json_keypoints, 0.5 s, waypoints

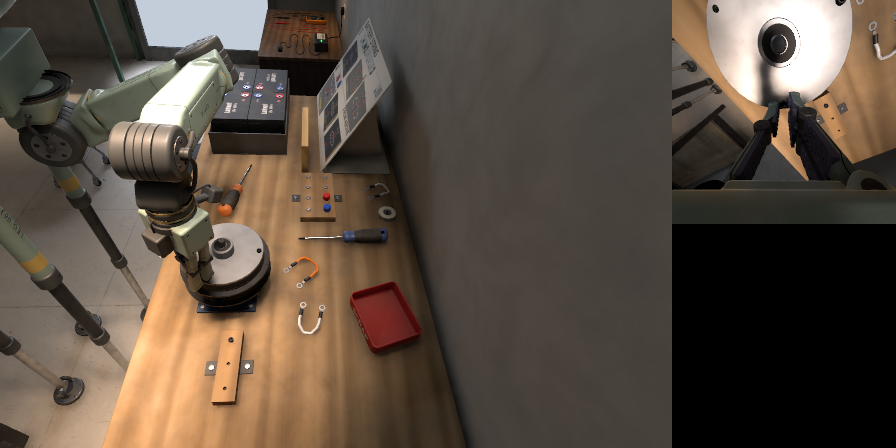R 518 -377 119, 0 0 -100, 76 -66 0, 11. Camera 649 -766 636, 18 66 -73, 98 -19 7
{"arm": {"points": [518.6, -377.2, 238.5, 506.6, -366.9, 118.5, 530.2, -387.4, 118.5]}}

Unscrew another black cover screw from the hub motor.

{"arm": {"points": [516.9, -370.5, 237.8, 522.3, -354.4, 117.8, 511.0, -386.3, 117.8]}}
